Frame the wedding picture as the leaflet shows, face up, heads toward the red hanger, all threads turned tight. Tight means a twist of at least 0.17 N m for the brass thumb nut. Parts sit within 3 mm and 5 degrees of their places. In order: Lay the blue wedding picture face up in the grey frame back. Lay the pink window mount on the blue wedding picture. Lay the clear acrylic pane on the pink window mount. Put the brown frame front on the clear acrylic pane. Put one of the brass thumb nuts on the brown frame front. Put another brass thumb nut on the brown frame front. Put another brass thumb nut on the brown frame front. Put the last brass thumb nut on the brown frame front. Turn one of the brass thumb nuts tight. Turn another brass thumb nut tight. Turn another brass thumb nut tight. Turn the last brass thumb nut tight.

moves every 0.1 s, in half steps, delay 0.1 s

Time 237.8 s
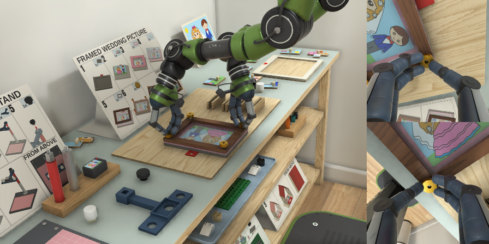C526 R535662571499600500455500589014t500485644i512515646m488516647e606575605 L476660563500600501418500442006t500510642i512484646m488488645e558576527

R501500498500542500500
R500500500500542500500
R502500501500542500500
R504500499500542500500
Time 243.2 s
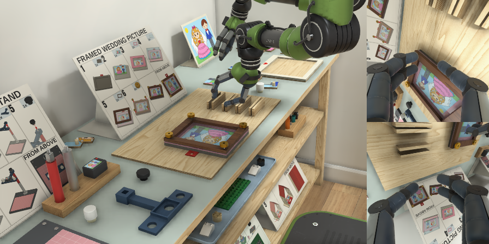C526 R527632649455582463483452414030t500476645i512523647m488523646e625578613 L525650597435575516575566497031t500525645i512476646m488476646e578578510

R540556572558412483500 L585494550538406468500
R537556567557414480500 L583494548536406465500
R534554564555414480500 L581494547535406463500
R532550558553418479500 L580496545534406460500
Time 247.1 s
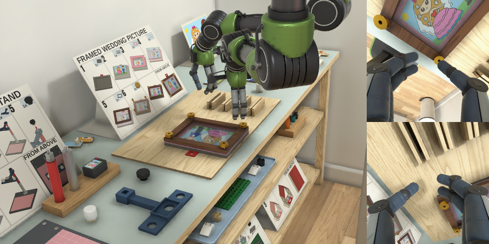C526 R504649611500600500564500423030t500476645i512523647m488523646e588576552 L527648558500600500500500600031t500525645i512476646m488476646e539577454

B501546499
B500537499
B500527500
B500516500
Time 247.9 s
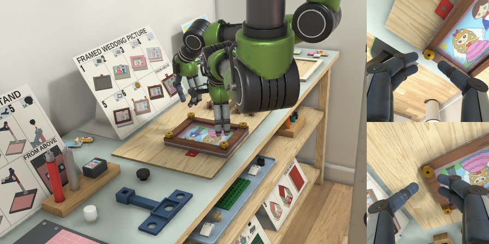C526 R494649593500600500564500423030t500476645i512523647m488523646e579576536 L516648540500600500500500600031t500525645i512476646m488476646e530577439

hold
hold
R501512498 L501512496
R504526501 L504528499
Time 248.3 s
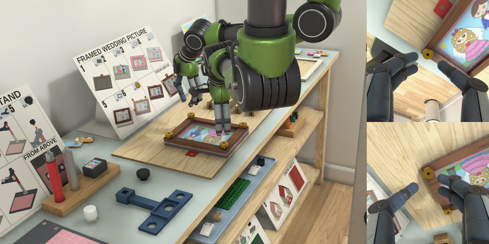C526 R494649593499600500564500423030t500476645i512523647m488523646e579576536 L516648540500600500500500600031t500525645i512476646m488476646e530577439

R506538502 L506540502
R506540502 L504544501
R504538501501500498500 L504540499
R503534499 L503536497
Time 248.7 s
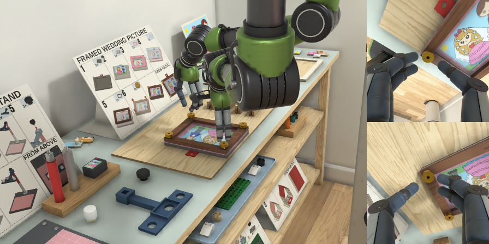C526 R494655593500600500564500423030t500476645i512523647m488523646e577576537 L517655540500600500500500600031t500525645i512476646m488476646e529577441

R501528498 L503530497
R501524498 L501526496
L501516498
R501506498
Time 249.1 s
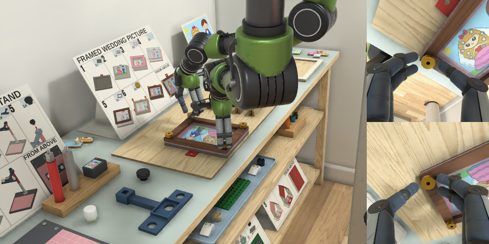C526 R495660593501600500564500423030t500476645i512523647m488523646e576576538 L517660540500600500500500600031t500525645i512476646m488476646e529577442

hold
hold
R502500501499502502500t500504500i500496500m500497500 L502500501502502501500t500496500i500504500m500503500
R504500501i500495500m500496500 L503500503t500495500m500504500
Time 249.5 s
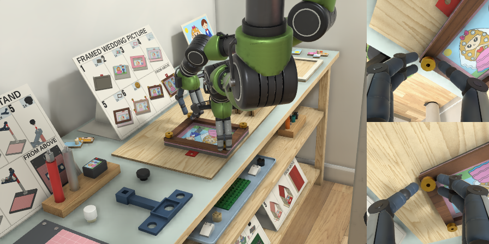C526 R495660593500600500564500423029t500477645i512523647m488523646e576576538 L517660540500600500500500600030t500524645i512477646m488477646e529577442

R504500501499506502500t500504500i500495500m500496500 L503500503502506501500i500504500
R502500501500510500500t500504500i500495500m500496500 L504500501500512500500t500495500i500504500m500504500
R502500501500528500500t500504500i500496500m500496500 L503500499500528500500t500495500i500504500m500504500
R503500499500550500500t500501500m500496500 L503498499500550500500i500504500m500504500
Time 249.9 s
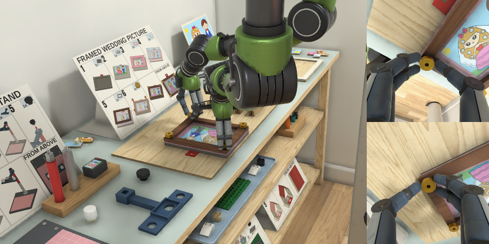C526 R495661594500600500559500419019t500481645i512517647m488518646e576576538 L517661541500600500507500600020t500519646i512481646m488482646e529576443

R503498499500578500500t500502499i500498499m500499500 L501498498500576500500t500499499i500501500m500499500
R503498499500598500500t500505498i500496498m500498499 L503498499502598501500t500495498i500503499m500501499
R502498501501616498500t500505498i500498499m500499499 L501500498502616501500t500493497i500505498m500503499
R501498498501630498500t500505498i500498499m500498499 L503498499502632501500t500492497m500504499
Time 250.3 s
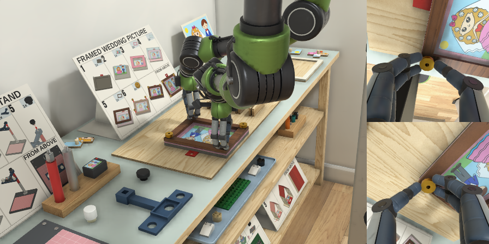C526 R495661594500600499513499401017t500482645i512516646m488517646e570575540 L517661541499600500553501585017t500517645i512483646m488483646e528576447

R501498498503642499500t500506498i500497499m500497499 L503498499502642501500
R501498498503648499500t500507498i500495499m500496499 L503498499501648498500t500492497i500505498m500504499
R501496498501648498500t500508498m500495499 L501498498501650498500t500492497i500506498m500505498
R501496496500648500500t500508497i500494498 L501498498498650499500t500492497i500507498m500506498
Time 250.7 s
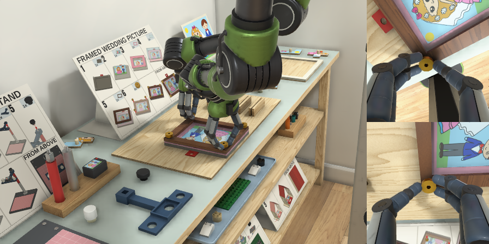C526 R495661594499600500437499423016t500482645i512516646m488516646e557571546 L518661540499600501598501519016t500516644i512483646m488483646e524574459

R501496496498648499500t500510497i500493498m500494498 L501496498498648499500t500491497
R501498496498648499500 L501496498497648501500
R499498496496648499500 L499496497497648501500m500506498
R499498496496650499500 L499498497499650502500
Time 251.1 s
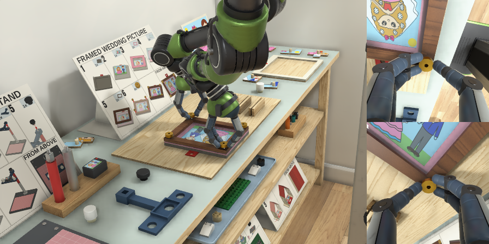C526 R496661594499600501400499496016t500483645i512515646m488516646e545565555 L518661540500600501579501439016t500516644i512484646m488483646e522569473

R499496496496650499500 L499498497499650502500
R499496496497650501500 L498498499499650502500
R499496496497648501500 L498498499499648504500
R499498497497648501500t500508497i500494498m500496499 L498498499499650504500
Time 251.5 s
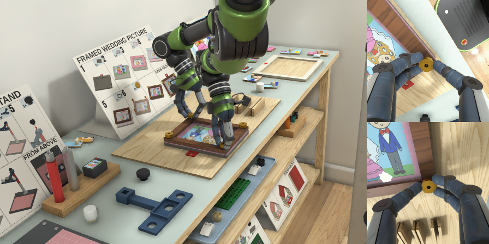C526 R495661593500600501424499565016t500483645i512515646m488516646e543562561 L517661540501600502517501401015t500516645i512484646m488484645e524566479

R499498497497648501500t500509497i500493498m500494498 L498498499499650504500
R499498497497650501500t500506498i500495499m500496499 L498498499501650504500
R499498497497650501500t500508497i500495498 L500498500501650504500
R501498498497648501500t500509497i500494498m500495498 L500498500503650505500
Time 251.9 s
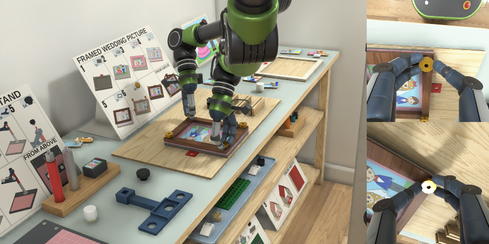C526 R495661593500600501509499600016t500483645i512515647m488516646e555568559 L517661540502600500430501429015t500516645i512484646m488483645e530569473

R501498498499648502500t500510496i500493497m500494498 L500498500503650505500
R501498498499648502500 L500498500503650503500
R501498498499648502500 L500498500503652503500
R501498498499648502500 L500498500503652503500
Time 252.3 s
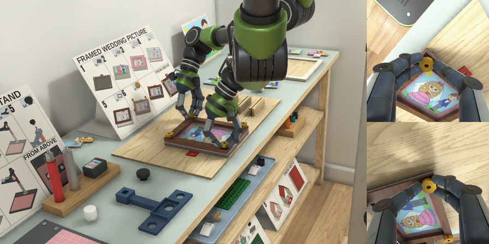C526 R495661593501600500581499559016t500483645i512515646m488516646e568574549 L517661540502600499400502506015t500516645i512484646m488484645e531574459

R501498498501640503500 L500498500503644503500
R501498498501628503500 L501498498505630504500
R501498498501614503500 L501498498506616502500
R500498500501584503500 L500498500506586502500
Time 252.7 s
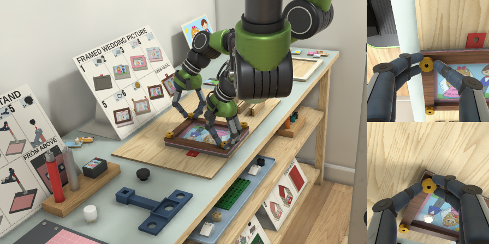C526 R495661594501600499600499494015t500483645i512515646m488516646e574576542 L517661541501600499427501568015t500517645i512484646m488484645e530576449

R498496499501550503500t500507498i500494499m500495499 L500498500506552502500
Rt500506499i500495499m500496499
R499498497502506501500
Rt500505498i500494498m500495498
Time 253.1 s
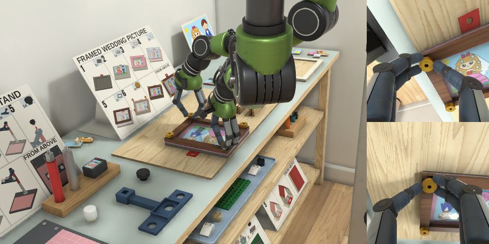C526 R495661594500600500594500465016t500483645i512516647m488517646e577576539 L517661541500600500450500587015t500516645i512484646m488483645e530576444

Rt500506498i500493498m500494498
Rt500507497i500492497
Rm500493498
Rt500508497i500491497 L499498497500500500500
L499498496
Rm500493497
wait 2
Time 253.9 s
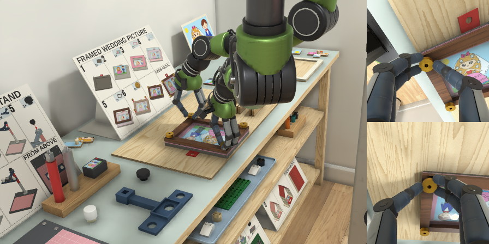C526 R495661594500600500594500466016t500484645i512516647m488517646e577576539 L517661541500600501450499587015t500516645i512484646m488483646e530576444

R501496498500496500500t500505498i500494498m500495499 L501498496500496500500t500495499i500504499m500505499
R501496498500490500500t500501500i500499500m500499500 L503498497500490500500t500499500i500501500m500501500
R501496498500472500500t500499500i500501500m500501500 L503498497500472500500t500501500i500499500m500499500
R501496496500450500500t500498500i500503500m500502500 L503498497500450500500t500502500i500497500m500497500
R501498496500420500500t500497500i500503500m500504500 L501498496500420500500t500503499i500496500m500496500
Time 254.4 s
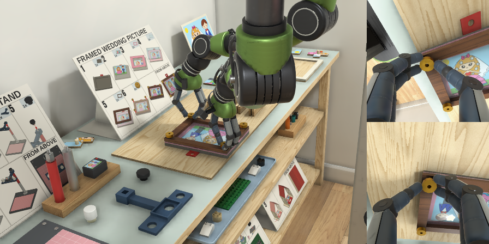C526 R495661593500600500598500478019t500482645i512518647m488518646e576576540 L517661540500600500439500579019t500519645i512483646m488482646e530576445

R501498496500396500500t500496500i500503500m500504500 L501498498500396500500
R501500498499376502500m500502500 L501498498500376500500m500499500
R501498498499362502500i500503500m500501500 L500498500500362500500
R501498498499354502500t500499500m500501500 L500498500499354502500
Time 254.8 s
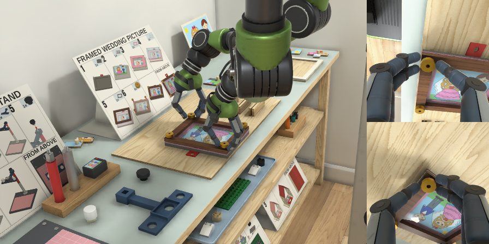C526 R495661593500600501591499542026t500478645i512521647m488521646e571575546 L517661540501600501404501526024t500521645i512480646m488480646e531575454

R501496498500352500500t500499500 L501496498497352501500
R501496496498350499500t500499500 L501496498497352501500t500501501i500499500m500499500
R501496496498350499500t500499500 L501496496498352499500t500502501i500498500
R503496497499350497500 L501496496498352499500m500498501
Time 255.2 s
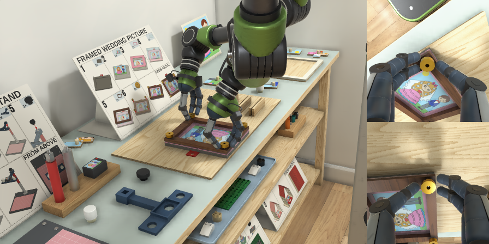C526 R495661593499600501539499592028t500477645i512523647m488522646e562571554 L517661540500600502411501454025t500522645i512479646m488479646e531572465

R503496497499352497500 L501496496497352497500
R505496497501352496500 L503496497497350497500t500501500
R505496497501352496500 L503496497499350497500
R505496497501350496500 L503496499499350497500
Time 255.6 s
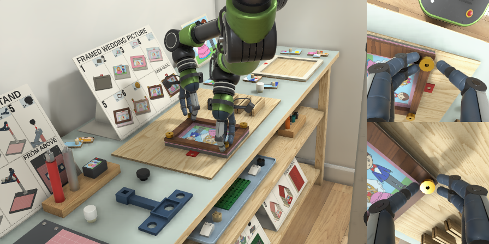C526 R495661593498600500447499585028t500477645i512523647m488522646e548564561 L518661540499600501486501401028t500523645i512478646m488478647e527567479

R503496497501350496500 L503498499499352497500
R503498497501350496500 L503498499499352496500
R503498499503352497500 L503498499501352496500
R503498499503352499500 L503498499501350496500
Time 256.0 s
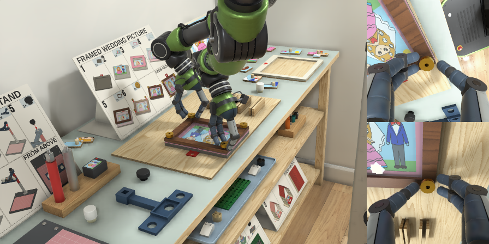C526 R495661593499600499404499527028t500477645i512523647m488522646e544562559 L518661540499600500556501417029t500523645i512478646m488478647e523567478

R502498501504350499500 L503498499501350498500
R502498501504350499500 L503498499501350498500
R502498501504350499500 L502498501503350499500
R502496501504350499500 L500498500503350499500
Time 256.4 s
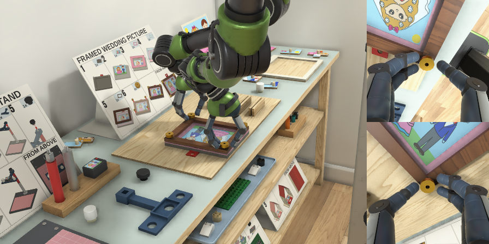C526 R495661594499600499423499437028t500477645i512523647m488522646e553569548 L518661540499600499600501499029t500523645i512478646m488478647e523573463

R500498500504350501500 L500498500503350499500
R500498500504350501500 L500498500503350499500
R501498498503352503500 L500498500504352499500
R500498500503362503500 L499498502504362499500
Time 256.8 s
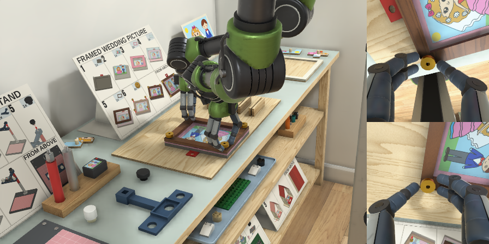C526 R495661593501600498497498400028t500477645i512523647m488522646e567574541 L518661540500600498567502574029t500523645i512478646m488478647e527576449

R500498500503378503500 L499498502506378502500
R497498501503392503500 L499498504504392501500
R497498501503420505500 L501498504504420501500
R497498501503454505500 L501500503504454501500
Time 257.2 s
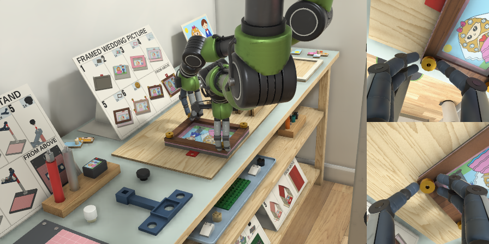C526 R495661594501600499557499418028t500477645i512523647m488522646e575576538 L518661540501600499509501600029t500523645i512478646m488478647e529576443

R500498500
hold
hold
hold
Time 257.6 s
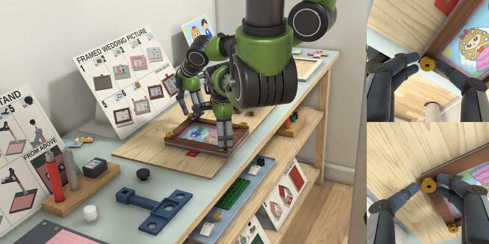C526 R495661594500600500564500423028t500477645i512523647m488522646e576576538 L518661540500600500500500600029t500523645i512478646m488478647e529577442

Rt500504500i500494499m500496500 L503496499t500495500i500505500m500506500
R503498499500502500500 L502496501500502500500
R503498499501504498500t500504500m500496500 L502496501500506500500m500506500
R503498499501510498500t500504500i500496500m500496500 L500498500500512500500i500501500m500501499
R501498498500528500500t500502500i500499500m500499500 L501498498500528500500t500496499i500503499m500503499
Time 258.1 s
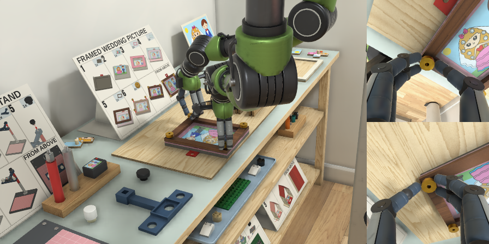C526 R495661594500600500563500422021t500480645i512518646m488519646e576576538 L518661541500600500502500600020t500519645i512482646m488483647e529577442

R501498498500550500500t500506498i500496499m500496499 L501498498500550500500t500492497i500506498m500506498
R501498498500578500500t500509496i500493497m500493497 L501498498500576500500t500489496i500508497m500509497
R503498499500598500500t500508497i500494498m500494498 L503498499500598500500i500507498m500507498
R503498499500618500500t500508497i500493498 L503498499500616500500
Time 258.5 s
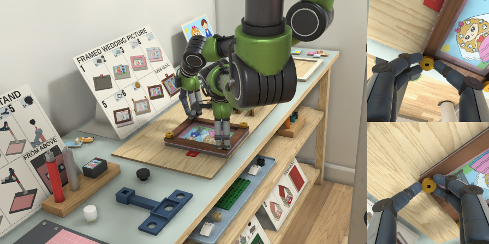C526 R495661594500600499537499407016t500483645i512516646m488516646e572576539 L518661540500600499532501595016t500517645i512484646m488485646e528576445

R503498499500632500500t500509497 L503498499503632499500m500507498
R501498498501642498500 L501498498503642499500i500507498
R501498498501646498500 L501498498501648498500
R501496498501648496500 L501498498501648498500
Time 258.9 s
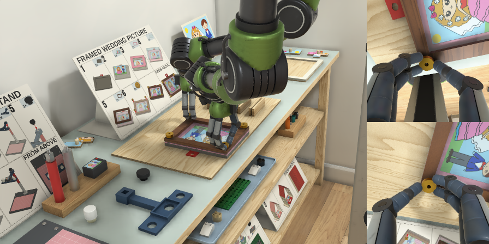C526 R496661594499600499464499407016t500483645i512516646m488516646e560572544 L518661540499600500587501548016t500517645i512484646m488485646e525575455

R501496498501648498500 L501498498499648497500
R501496496499648497500 L501498498499648497500
R501498496499648497500 L501498498498650499500
R501496496497650497500 L499498497497650501500
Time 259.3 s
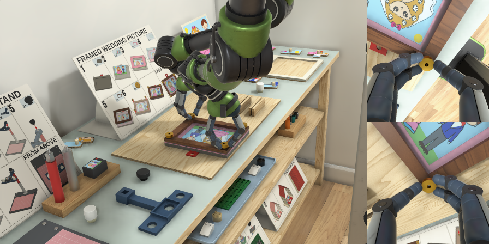C526 R496661594499600501411499455016t500483645i512516646m488515646e550568550 L518661540500600501597501477016t500517645i512484646m488485646e522572467

R501496496496650499500 L499498497497650501500
R501496496498650499500 L499496497497648501500
R499498496498648499500 L499498497497648501500
R499496497497648501500 L499498497499650502500
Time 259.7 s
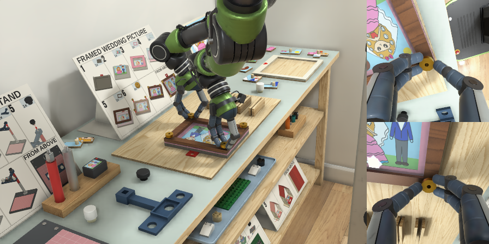C526 R496661593500600501412499547016t500483645i512516646m488515646e543562561 L518661540501600501537501407016t500517645i512484646m488485646e524566480

R499496497497650501500 L498498499499650502500
R499498497497650501500 L499498497499650504500
R499498497497650501500 L498498499499650504500
R498498499499650504500 L499498497501650504500
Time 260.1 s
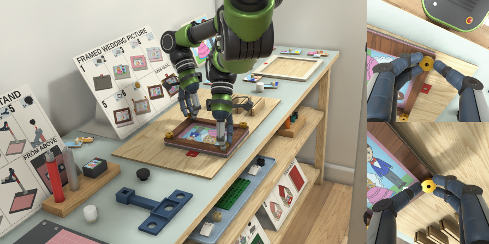C526 R495661593501600501477499597016t500483645i512516646m488515646e552566561 L517661540502600501455501411016t500517645i512484646m488485646e529568477

R498498499499650504500 L498498499501650503500
R498496499499650504500 L499500497503650503500
R498498499499650504500 L499500497503650503500
R499498502501650503500 L499500497503650503500
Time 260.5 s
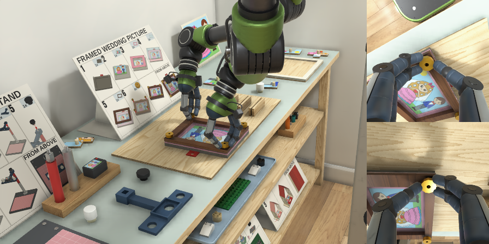C526 R495661593502600500548499587016t500482645i512516646m488515646e561571555 L517661540502600500407502464016t500517645i512484646m488485646e531572467

R499498502501650503500 L501498498503650503500
R500498500503644503500 L501498498503644503500
R500498500503632505500 L501498498503632503500
R498496499503618505500 L499498497506618502500
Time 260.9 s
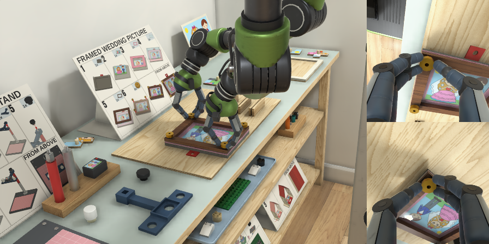C526 R495661593502600499599498512016t500483645i512516646m488516646e574575542 L517661541501600498416502554016t500517645i512484646m488485646e530576449

R497496501503586505500 L498498499506586502500
hold
Rt500505498i500495498m500497499
Lt500491497i500506498m500508497
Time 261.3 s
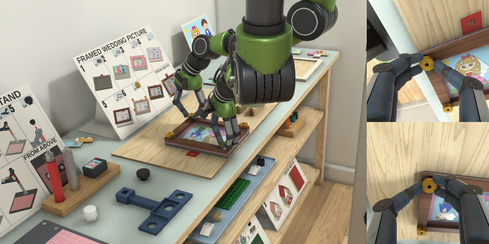C526 R495661594500600499595499468016t500483645i512516646m488516646e576576539 L517661541500600499448501585016t500517645i512484646m488485646e530576445

Rt500504499 L500498500502502501500t500493497i500505498m500507497
Lt500495499i500504499m500505498
hold
Rt500503499i500496499m500498499 L501498498t500497499i500503499m500503499
R501498498500496500500t500501500i500499500m500499500 L501498496500496500500t500499500i500501500m500501500
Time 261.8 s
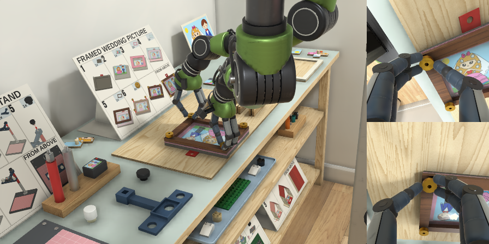C526 R495661594500600500594500466017t500483645i512517646m488517646e577576539 L517661541500600500450500586016t500518645i512483646m488485646e530576444

R503496497500484500500t500499500i500501500m500501500 L501498496500484500500t500501500i500499500m500499500
R503496497500464500500t500497500i500503500m500503500 L501498496500464500500t500502500i500497500m500498500
R503496497500440500500t500496500i500504500m500504500 L501498496500440500500t500503499i500496500m500496500
R503496497500410500500 L501498496500410500500t500503499i500496500
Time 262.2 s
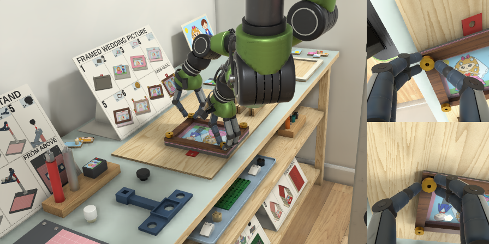C526 R495661594500600500598500482022t500480645i512520647m488519646e576576540 L517661540500600500436500577021t500520645i512481646m488482646e530576445

R503498497500386500500 L501496498499386502500i500498500
R501498498499366502500t500498500 L501498498499366502500
R498498499499356502500i500501500m500501500 L500496500499358502500m500498500
R498498499499352502500 L498498499499352502500i500499500m500498500
